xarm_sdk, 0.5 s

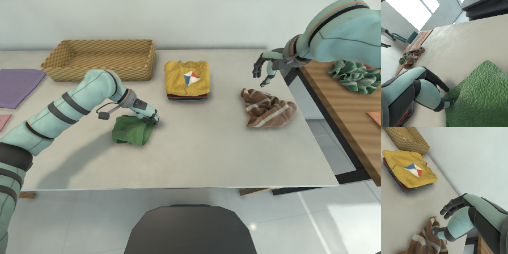R 552 -219 173, 0 0 -100, 98 19 0, 29, tips 13 19 104, 18 61 105, 3 60 105. L 490 151 16, 0 0 -100, 8 100 0, 6, tips 13 -26 104, 13 -52 105, 6 -36 62. Base. Head 0 45. Camera 200 0 468, 51 0 -86, 0 -100 0
right.set_servo_cartesian([552.1, -219.2, 172.7, 179.8, 0.0, 101.2])
right.set_gripper_position(311)
right.move_thumb(12.7, 18.5, 104.2)
right.move_index(17.7, 60.8, 104.8)
right.move_middle(3.4, 60.4, 105.0)
left.set_servo_cartesian([489.7, 151.0, 16.0, -179.8, 0.1, 175.6])
left.set_gripper_position(58)
left.move_thumb(12.8, -26.2, 103.9)
left.move_index(13.5, -52.4, 104.6)
left.move_middle(5.6, -36.2, 61.9)
base.move(0.0, 0.0, 0.0)
head.move(0.0, 44.7)

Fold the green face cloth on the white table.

right.set_servo_cartesian([552.3, -219.1, 172.6, 179.8, 0.0, 101.1])
right.set_gripper_position(312)
right.move_thumb(12.6, 18.5, 104.1)
right.move_middle(3.5, 60.5, 105.0)
left.set_servo_cartesian([489.7, 151.6, 13.7, -179.8, 0.1, 175.6])
left.set_gripper_position(0)
left.move_thumb(14.3, -41.9, 99.2)
left.move_index(15.2, -36.9, 99.9)
left.move_middle(5.5, -36.2, 59.2)
base.move(0.1, 0.0, 0.0)
head.move(0.1, 44.6)
